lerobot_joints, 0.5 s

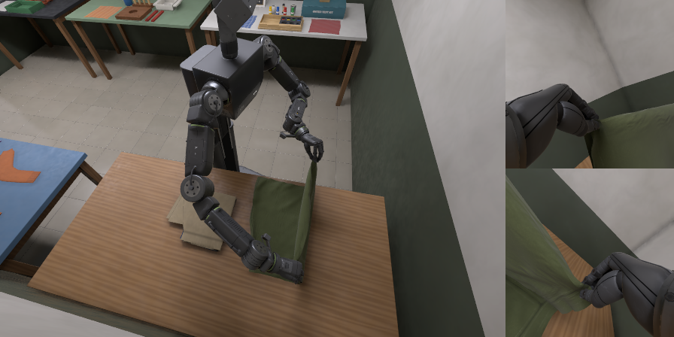R joints 30 58 -29 59 104 -35 -51, 595 -498 160, 30 8 -95, 92 24 31, 0, tips 12 29 104, 19 40 105, 4 40 106, -11 38 102, -23 39 92. L joints 36 23 -70 116 -30 -52 87, 490 -92 280, 55 -54 -63, -71 9 -70, 0, tips 12 -30 105, 17 -41 105, 3 -40 106, -11 -38 103, -23 -40 92. Torso joints 842. Base. Camera 568 -700 1045, -31 48 -82, 87 49 -4
{"right_j1.pos": 30.2, "right_j2.pos": 57.5, "right_j3.pos": -29.5, "right_j4.pos": 59.0, "right_j5.pos": 104.1, "right_j6.pos": -35.0, "right_j7.pos": -51.2, "right_grip.pos": 0, "right_thumb_x.pos": 12.4, "right_thumb_y.pos": 28.9, "right_thumb_z.pos": 103.9, "right_index_x.pos": 19.2, "right_index_y.pos": 39.7, "right_index_z.pos": 104.7, "right_middle_x.pos": 4.4, "right_middle_y.pos": 39.8, "right_middle_z.pos": 105.9, "right_ring_x.pos": -10.7, "right_ring_y.pos": 38.5, "right_ring_z.pos": 102.1, "right_little_x.pos": -22.7, "right_little_y.pos": 39.5, "right_little_z.pos": 91.8, "left_j1.pos": 36.0, "left_j2.pos": 22.6, "left_j3.pos": -70.3, "left_j4.pos": 116.4, "left_j5.pos": -29.5, "left_j6.pos": -52.3, "left_j7.pos": 87.4, "left_grip.pos": 0, "left_thumb_x.pos": 11.6, "left_thumb_y.pos": -30.4, "left_thumb_z.pos": 104.8, "left_index_x.pos": 17.3, "left_index_y.pos": -40.9, "left_index_z.pos": 105.0, "left_middle_x.pos": 3.4, "left_middle_y.pos": -40.4, "left_middle_z.pos": 106.2, "left_ring_x.pos": -10.9, "left_ring_y.pos": -37.9, "left_ring_z.pos": 102.5, "left_little_x.pos": -22.9, "left_little_y.pos": -40.2, "left_little_z.pos": 92.1, "t1.pos": 842.1, "forward.pos": 0.0, "left.pos": 0.0, "turn_left.pos": 0.0}

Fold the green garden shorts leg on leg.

{"right_j1.pos": 27.0, "right_j2.pos": 57.4, "right_j3.pos": -28.0, "right_j4.pos": 59.2, "right_j5.pos": 105.7, "right_j6.pos": -33.9, "right_j7.pos": -53.9, "right_grip.pos": 0, "right_thumb_x.pos": 14.8, "right_thumb_y.pos": 49.0, "right_thumb_z.pos": 95.8, "right_index_x.pos": 16.1, "right_index_y.pos": 28.3, "right_index_z.pos": 99.1, "right_middle_x.pos": 4.2, "right_middle_y.pos": 32.5, "right_middle_z.pos": 101.9, "right_ring_x.pos": -10.6, "right_ring_y.pos": 38.4, "right_ring_z.pos": 102.0, "right_little_x.pos": -23.2, "right_little_y.pos": 40.2, "right_little_z.pos": 91.8, "left_j1.pos": 32.2, "left_j2.pos": 22.0, "left_j3.pos": -71.8, "left_j4.pos": 117.5, "left_j5.pos": -31.6, "left_j6.pos": -54.4, "left_j7.pos": 87.2, "left_grip.pos": 0, "left_thumb_x.pos": 13.9, "left_thumb_y.pos": -41.7, "left_thumb_z.pos": 101.3, "left_index_x.pos": 16.6, "left_index_y.pos": -33.3, "left_index_z.pos": 102.5, "left_middle_x.pos": 3.5, "left_middle_y.pos": -37.0, "left_middle_z.pos": 104.2, "left_ring_x.pos": -10.9, "left_ring_y.pos": -37.8, "left_ring_z.pos": 102.5, "left_little_x.pos": -22.8, "left_little_y.pos": -40.2, "left_little_z.pos": 92.1, "t1.pos": 842.2, "forward.pos": 0.1, "left.pos": 0.0, "turn_left.pos": 0.0}
